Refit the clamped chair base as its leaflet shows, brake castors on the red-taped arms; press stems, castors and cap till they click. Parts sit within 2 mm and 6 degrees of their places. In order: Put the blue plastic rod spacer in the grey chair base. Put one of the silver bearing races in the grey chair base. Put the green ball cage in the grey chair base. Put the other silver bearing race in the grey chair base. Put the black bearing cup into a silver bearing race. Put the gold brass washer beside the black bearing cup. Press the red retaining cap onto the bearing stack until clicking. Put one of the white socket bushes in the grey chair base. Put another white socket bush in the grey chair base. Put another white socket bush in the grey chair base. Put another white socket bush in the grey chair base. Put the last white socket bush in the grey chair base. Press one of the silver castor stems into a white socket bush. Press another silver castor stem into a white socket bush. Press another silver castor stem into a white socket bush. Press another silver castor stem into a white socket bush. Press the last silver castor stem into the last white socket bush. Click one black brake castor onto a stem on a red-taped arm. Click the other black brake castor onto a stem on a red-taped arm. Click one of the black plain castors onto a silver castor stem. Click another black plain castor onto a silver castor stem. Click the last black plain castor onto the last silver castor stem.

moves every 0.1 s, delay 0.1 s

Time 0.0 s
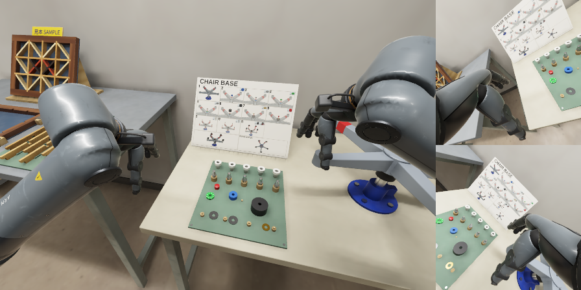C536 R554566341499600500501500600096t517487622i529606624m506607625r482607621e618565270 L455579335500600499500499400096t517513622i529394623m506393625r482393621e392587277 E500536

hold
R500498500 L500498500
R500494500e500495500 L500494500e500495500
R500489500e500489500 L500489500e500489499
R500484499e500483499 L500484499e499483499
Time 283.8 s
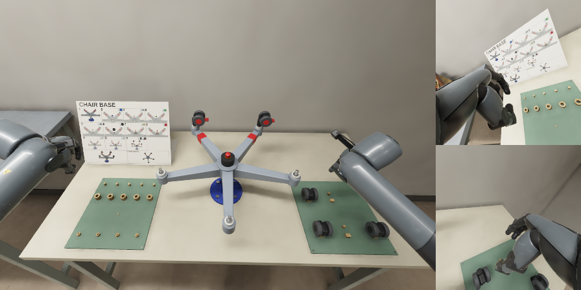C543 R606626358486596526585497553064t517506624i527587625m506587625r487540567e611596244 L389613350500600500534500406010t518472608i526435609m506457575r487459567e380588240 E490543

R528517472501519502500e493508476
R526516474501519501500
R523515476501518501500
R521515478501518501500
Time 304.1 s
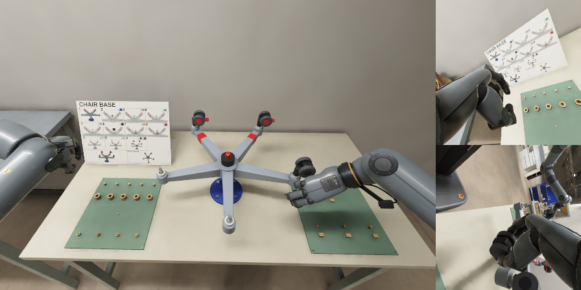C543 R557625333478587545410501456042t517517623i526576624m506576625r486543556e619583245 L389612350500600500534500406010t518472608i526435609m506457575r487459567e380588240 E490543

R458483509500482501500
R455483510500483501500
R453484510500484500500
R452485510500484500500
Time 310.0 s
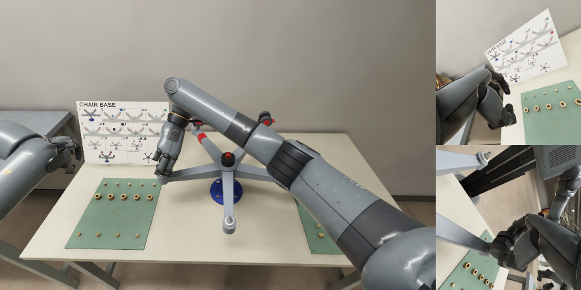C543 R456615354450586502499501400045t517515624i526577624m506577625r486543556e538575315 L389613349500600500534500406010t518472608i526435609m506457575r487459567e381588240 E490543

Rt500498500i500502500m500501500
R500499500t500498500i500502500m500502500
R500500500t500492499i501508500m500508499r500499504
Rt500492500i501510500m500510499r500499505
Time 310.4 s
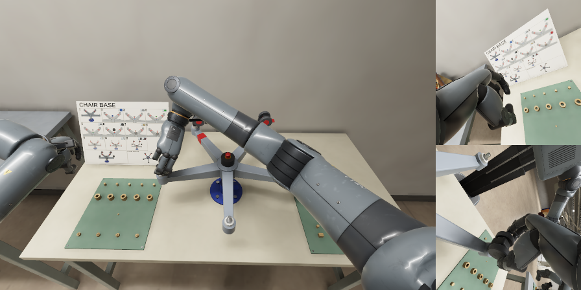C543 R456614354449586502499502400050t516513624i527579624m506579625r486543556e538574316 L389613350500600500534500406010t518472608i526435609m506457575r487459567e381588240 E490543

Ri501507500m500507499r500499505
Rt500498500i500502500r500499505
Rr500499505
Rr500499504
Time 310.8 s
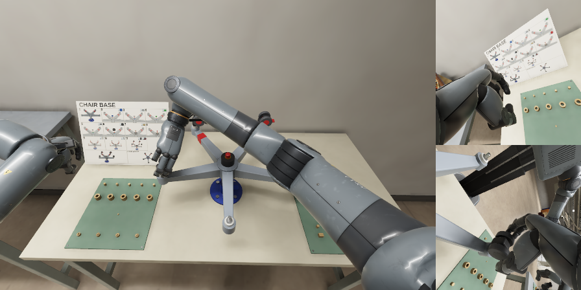C543 R456614354450586502499501400065t516506623i527587625m506587624r487541563e538574316 L389613350500600500534500406010t518472608i526435609m506457575r487459567e381588240 E490543

Rr500499503
hold
hold
hold
R500495500
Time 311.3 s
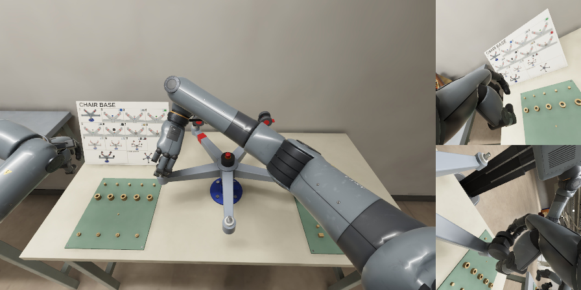C543 R456614354450586502499501400064t516506623i527587625m506587624r487540567e538574316 L389613350500600500534500406010t518472608i526435609m506457575r487459567e381588240 E490543

R500488500
R501480500500501500500
R503475499500502499500
R510474498500503499500
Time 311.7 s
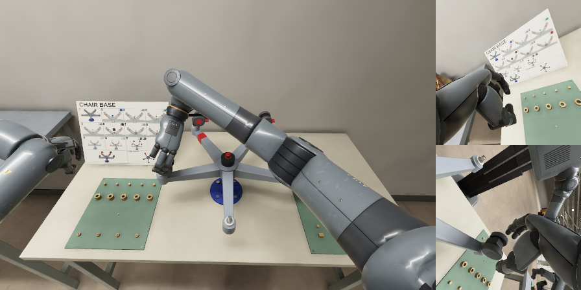C543 R456607354450587502498501400064t516506623i527587625m506587624r487540567e540572316 L389613350500600500534500406010t518472608i526435609m506457575r487459567e381588240 E490543

R521477497500504500500
R533483495500506500500
R542488494499509499500e547510497
R547491493499512498500e552510493
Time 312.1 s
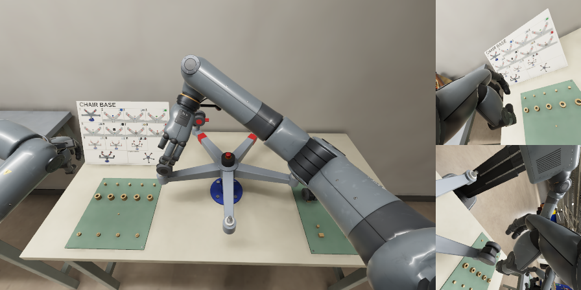C543 R469599352451587508488502401064t516506623i527587625m506587624r487540567e555575316 L389613350500600500534500406010t518472608i526435609m506457575r487459567e381588240 E490543

R550494492499514498500e554511487
R551497491499514499500e553511482
R551499491499513499500
R553500492498512498500
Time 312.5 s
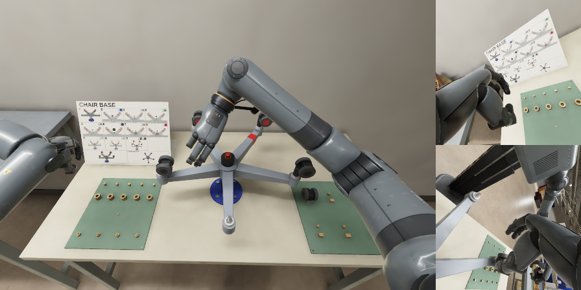C543 R491597349455588517467502406064t516506623i527587625m506587624r487540567e579580309 L389613350500600500534500406010t518472608i526435609m506457575r487459567e380588240 E490543

R553500493498511498500
R553500495499511499500
R553500497499511499500
R553500499499511498500
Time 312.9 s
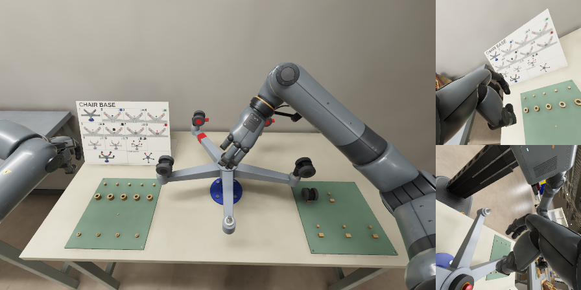C543 R514596347460589523451501413064t516506623i527587625m506587624r487540567e597580296 L389613350500600500534500406010t518472608i526435609m506457575r487459567e380588240 E490543

R553500500499511498500e533489471
R552501502499510499500e529488472
R552500504498511499500
R552500506498511499500
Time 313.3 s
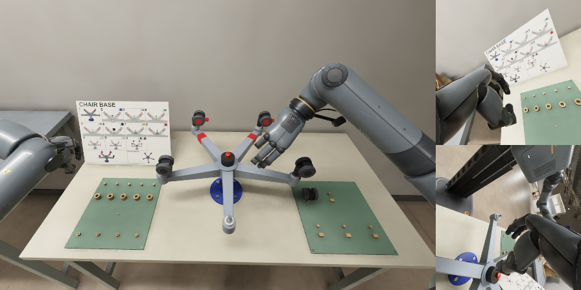C543 R538596348466590528437501422064t516506623i527587625m506587624r487540567e610575283 L389612350500600500534500406010t518472608i526435609m506457575r487459567e380588240 E490543

R552500508499511499500
R551500509499511498500
R551500510498511498500
R551501512498511499500e509488487
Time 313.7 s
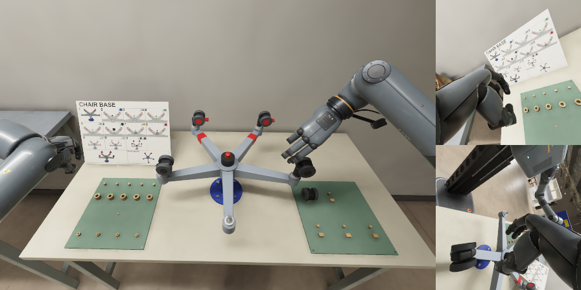C543 R561596352472591532425500434064t516506623i527587625m506587624r487540567e616572274 L389612350500600500534500406010t518472608i526435609m506457575r487459567e380588240 E490543

R550504513499511499500
R548510514499513498500
R545518513499516498500
R539527512499517499500
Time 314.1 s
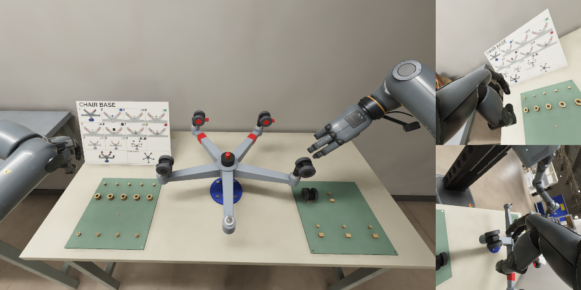C543 R582601357480592535413500450064t516506623i527587625m506587624r487540567e619570270 L389613350500600500534500406010t518472608i526435609m506457575r487459567e380588240 E490543

R531536510498516499500
R522544508498516499500
R514549506499515499500e499513491
R507552505499515499500
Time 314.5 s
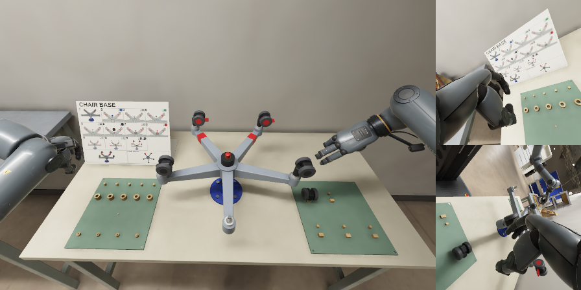C543 R593620361489593535404499472064t516506623i527587625m506587624r487540567e618575267 L389613349500600500534500406010t518472608i526435609m506457575r487459567e380588240 E490543

R501552503499514499500
R497553501499513499500
R494551501499512499500
R492547501500510500500
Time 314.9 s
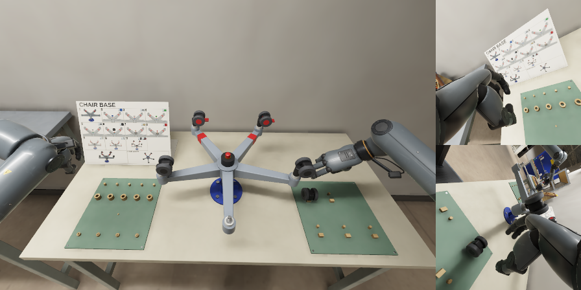C543 R594643362497594534400500492064t516506623i527587625m506587624r487540567e615584264 L389613350500600500534500406010t518472608i526435609m506457575r487459567e380588240 E490543

R491538500500508500500
R493528500500506500500
R496519499500503500500
R498511500
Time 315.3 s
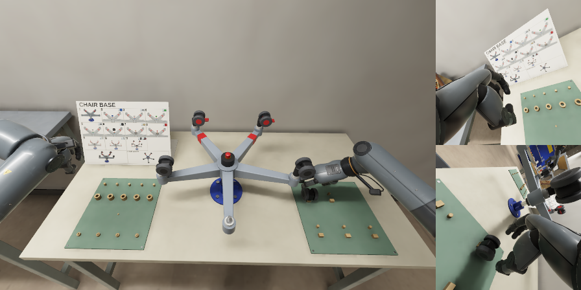C543 R591656362500594534400500501064t516506623i527587625m506587624r487540567e612590263 L389613350500600500534500406010t518472608i526435609m506457575r487459567e380588240 E490543

hold
hold
hold
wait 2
R500506499500501500500e501499500
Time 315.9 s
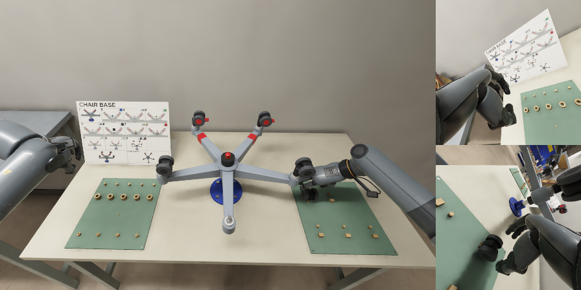C543 R591657362500594534400500500064t516506623i527587625m506587624r487540567e612590263 L389613350500600500534500406010t518472608i526435609m506457575r487459567e380588240 E490543

R501513499500502500500
R501518500
R500520500
R500517500
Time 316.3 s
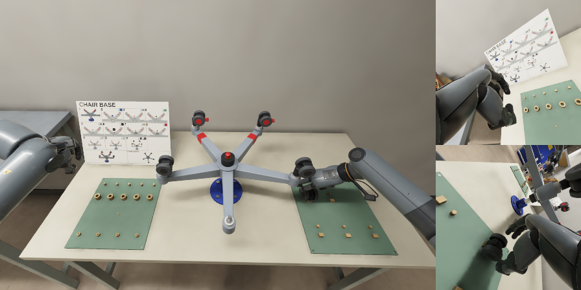C543 R591663362501594534400500502064t516506623i527587625m506587624r487540567e610592264 L389613350500600500534500406010t518472608i526435609m506457575r487459567e380588240 E490543

R500512500
hold
hold
hold
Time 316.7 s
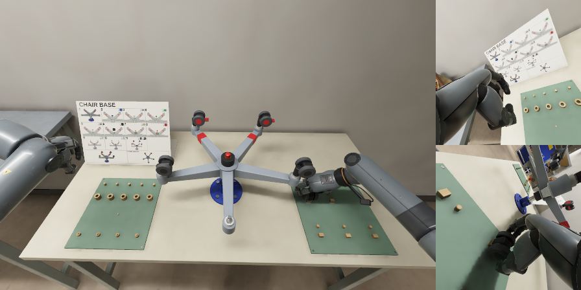C543 R591667362501594534400500502064t516506623i527587625m506587624r487540567e609594265 L389613350500600500534500406010t518472608i526435609m506457575r487459567e380588240 E490543

hold
Rt500504500i500497500m500497500
Rt500506500i499495500m500495500
Rt500506500i499495500
Rt500505500i500495500m500495500
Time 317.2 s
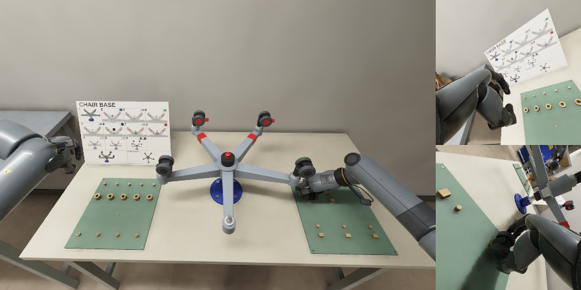C543 R591667362501594534400500502055t516511623i527583625m506583624r487540567e609594265 L389613350500600500534500406010t518472608i526435609m506457575r487459567e380588240 E490543

Rt500505500i500495500m500495500
Ri500495500m500495500
Rt500504500i500495500m500495500
Rt500499500i500495500m500495500
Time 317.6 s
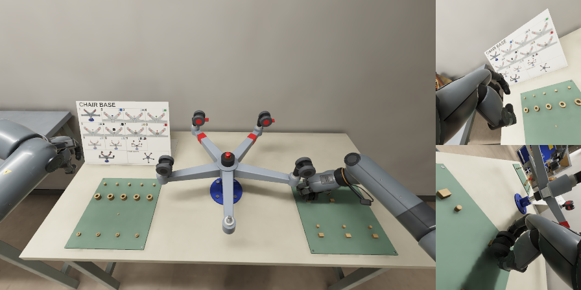C543 R591667362501594534400500502047t516514623i526578625m506578624r487540567e609594265 L389613350500600500534500406010t518472608i526435609m506457575r487459567e380588240 E490543

Rt501500500i500499500m500501500
Rt501515498i500494499m500495499r500500499
Rt503530494i499489498m500490497r500500497
Rt503539489i499483496m500483495
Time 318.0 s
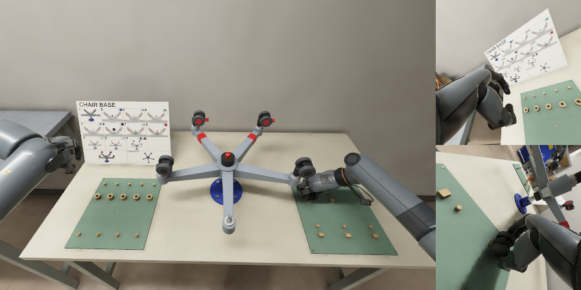C543 R591667362501594534400500502044t517516623i526577625m506577624r487540566e609594265 L389613350500600500534500406010t518472608i526435609m506457575r487459567e380588240 E490543

Rt503536490i499482496r500500497
Rt504537489i498479496m500480494r500500497
R499498500r500500497
R500492500r500500497
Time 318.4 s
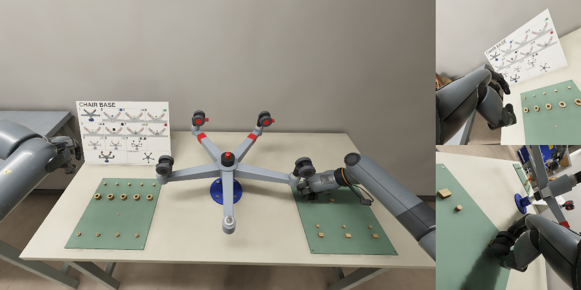C543 R591667362501594534400500502042t516517623i526576625m506576624r487540562e609594265 L389613350500600500534500406010t518472608i526435609m506457575r487459567e380588240 E490543

R500483500t505538488i498481495m500482494r500500497
R502472501500497500500
R505462502500493500500r500501498
R506454503500491500500
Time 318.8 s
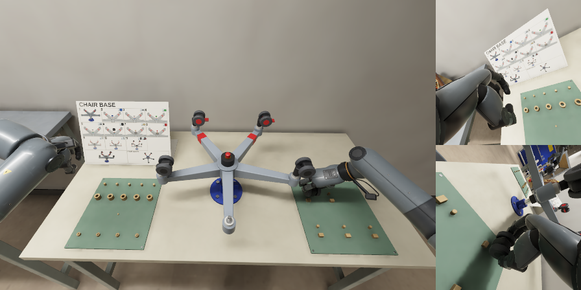C543 R592656363499594534400500497042t516517623i526576625m506576624r487540559e612589264 L389613350500600500534500406010t518472608i526435609m506457575r487459567e380588240 E490543

R506449504500490500500
R506447504500489500500r500501498
R505446503499488500500e506477513
R505446502499488500500e505476514
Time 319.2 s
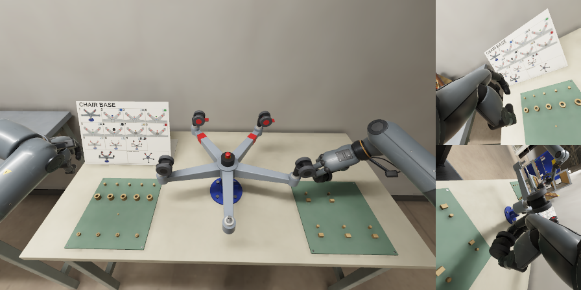C543 R594636364495594534401500484042t516517623i526576625m506576624r487541557e615583267 L389613350500600500534500406010t518472608i526435609m506457575r487459567e380588240 E490543

R505447501500488500500e503479513
R504446500500488500500e502479514
R502447499499487500500e500479515
R500446497499486500500
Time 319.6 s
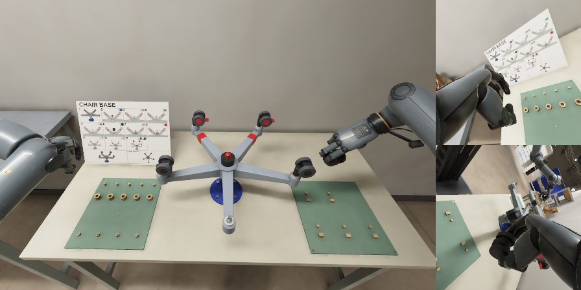C543 R596609364488594532407501463042t516517623i526576625m506576624r487542556e617571274 L389613350500600500534500406010t518472608i526435609m506457575r487459567e380588240 E490543

R498447495499486500500
R495447492500485500500e501469510
R492449488500485500500e503462506
R487455482499487500500e503471500
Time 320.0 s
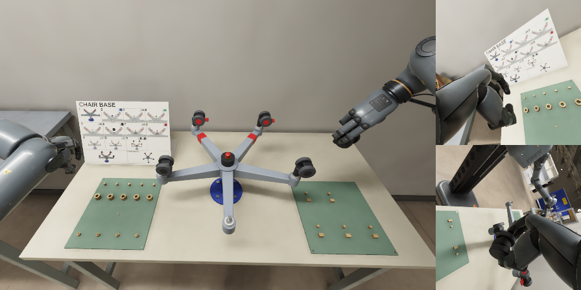C543 R594586360481594529417501444042t516517623i526576625m506576624r487542556e617558278 L389613349500600500534500406010t518472608i526435609m506457575r487459567e380588240 E490543

R481462477499488501500e504473493 Le500500500
R475475471499488501500e507471485
R470486467499489500500
R465495464499489500500
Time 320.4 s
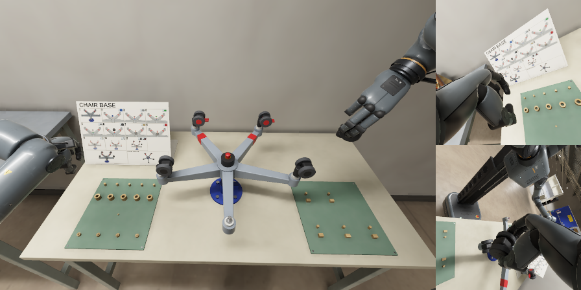C543 R583575348477594525428501430042t516517623i526576625m506576624r487542556e620548272 L389613350500600500534500406010t518472608i526435609m506457575r487459567e381588240 E490543

R461499464499489501500
R459501465500489501500
R457501467500489501500
R455501470499490501500
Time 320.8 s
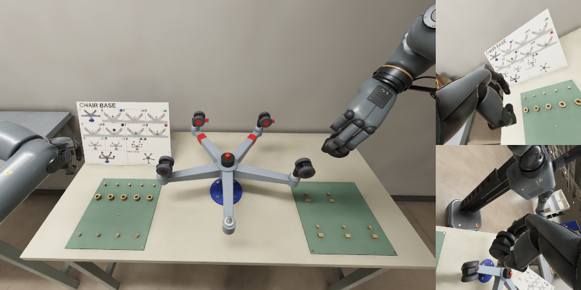C543 R566575333473594521441501419042t516517623i526575625m506576624r487542556e621544266 L389614350500600500534500406010t518472608i526435609m506457575r487459567e381588240 E490543

R454500474499490501500t506538488r500501500
R453500477500489501500
R451501479500489501500
R449502482500489501500
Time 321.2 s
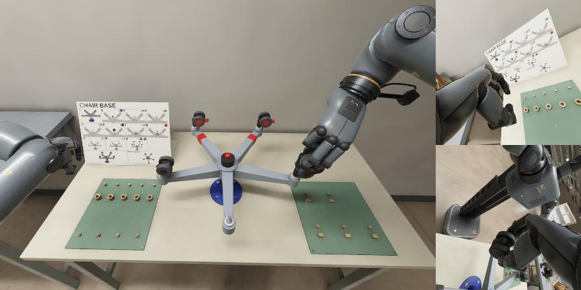C543 R545575322470594516455501411042t517517624i526576625m506576624r486543556e620548272 L389613350500600500534500406010t518472608i526435609m506457575r487459567e381588240 E490543

R449503485500489501500
R450509486500487501500e480523539
R452517487500485501500e475520539
R458527489500486501500e474522533
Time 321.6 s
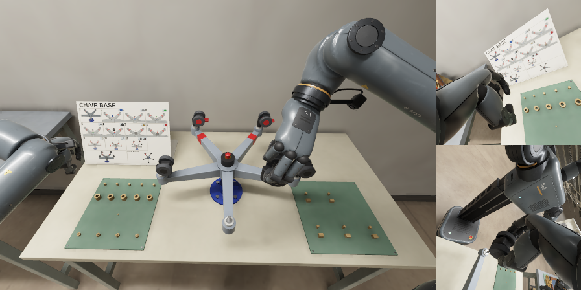C543 R524578316468594509474500404042t517517624i526576625m506576624r486543556e611556289 L389613349500600500534500406010t518472608i526435609m506457575r487459567e380588240 E490543

R465536491500487501500e478525524
R475543493500488502500
R484546496500489501500
R491541498500491501500
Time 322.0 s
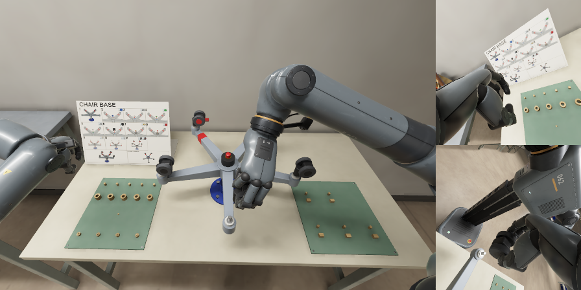C543 R512596313467594502492500400042t517517624i526576625m506576624r486543556e602568297 L389613350500600500534500406010t518472608i526435609m506457575r487459567e381588240 E490543

R495534499500493501500
R498524499
R500514499501498500500
R501507499
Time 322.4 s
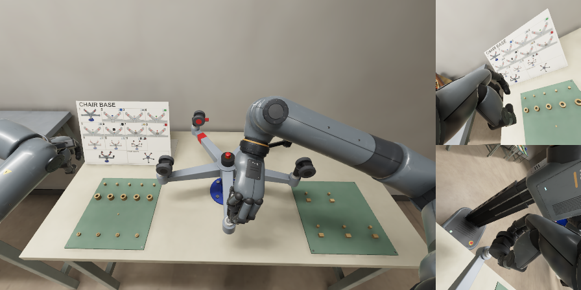C543 R511607313466594500499500400042t517517624i526576625m506576624r486543556e600573297 L389613349500600500534500406010t518472608i526435609m506457575r487459567e381588240 E490543

hold
hold
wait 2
R498502500
R497505500501501501500
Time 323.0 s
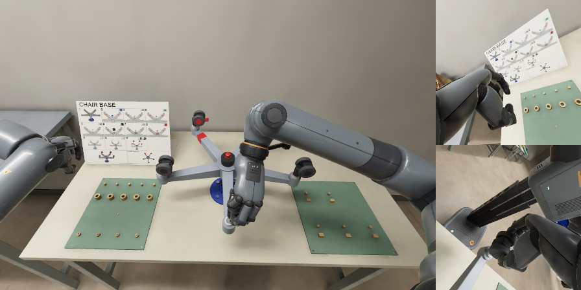C543 R511609313466594500500500400042t517517624i526576625m506576624r486543556e600574297 L389613350500600500534500406010t518472608i526435609m506457575r487459567e380588240 E490543

R498506500
R499506500
R500507500
R500508500
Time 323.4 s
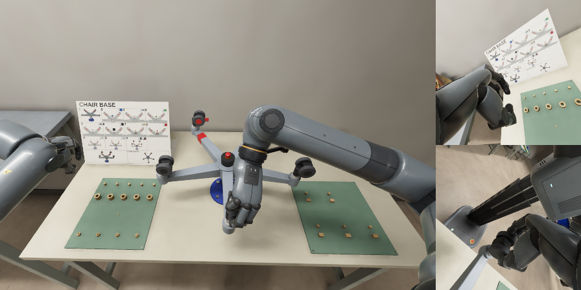C543 R510612313465594501499501400042t517517624i526576625m506576624r486543556e600575296 L389613350500600500534500406010t518472608i526435609m506457575r487459567e380588240 E490543

R500509500
R500508500
R500505500
hold
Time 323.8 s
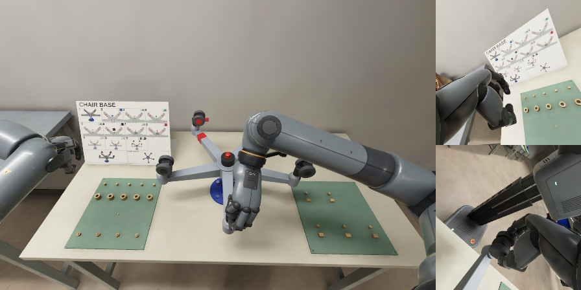C543 R510615313465594501499501400042t517517624i526576625m506576624r486543556e600576295 L389613350500600500534500406010t518472608i526435609m506457575r487459567e380588240 E490543

hold
R500503500
R500506500
R500510500
R500514500
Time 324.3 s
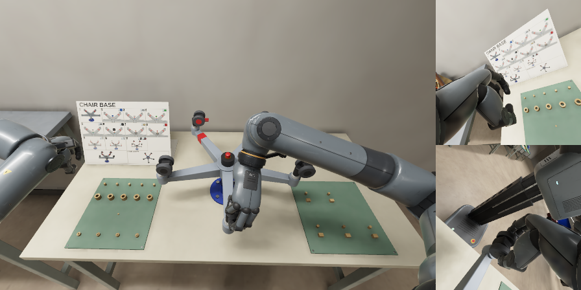C543 R510616313465594502499502400042t517517623i526576624m506575624r486543556e600577296 L389613350500600500534500406010t518472608i526435609m506457575r487459567e380588241 E490543

R499514500499500500500
R499512501t504538488m500483495
R499507501
R499502501
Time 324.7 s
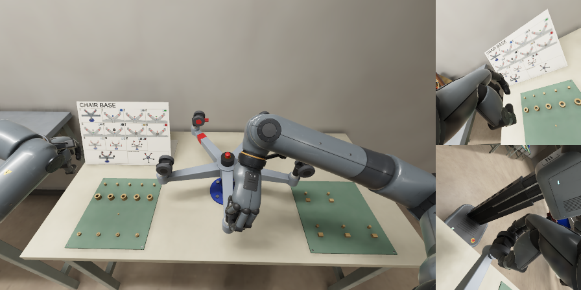C543 R510616313464593502498502400042t516516623i526575624m506575623r486543556e600577296 L389613350500600500534500406010t518472608i526435609m506457575r487459567e380588241 E490543

R500499501e499496503
R500496501
R500495500
hold
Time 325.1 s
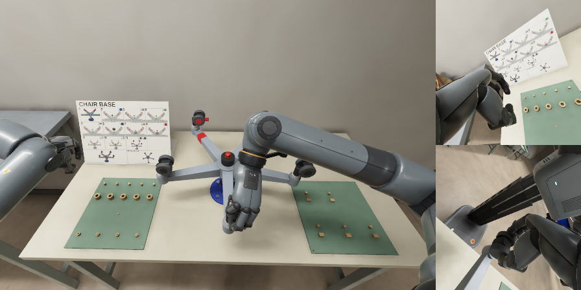C543 R510615312465594501498501400042t517517623i526576624m506576624r486543556e601575295 L389612349500600500534500406010t518472608i526435609m506457575r487459567e380588240 E490543

hold
R500496500t501520496i499490498m500490497
Rt499500500i500499500m500499500
Rt500499500i500501500m500501500
Rt500498500i500501500m500501500
R500498500t500498500i500502500m500502500
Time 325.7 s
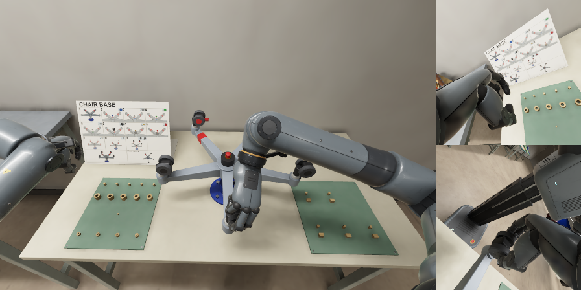C543 R510614313465594501499501400047t517515624i526578625m506578625r486543556e600575296 L389612350500600500534500406010t518472608i526435609m506457575r487459567e380588240 E490543

Rt500498500i500502500m500502500
Rt500492500i501508500m500509500r500499504
Rt500492500i501510500m500510500r500499505
Ri501507500m500506500r500499505
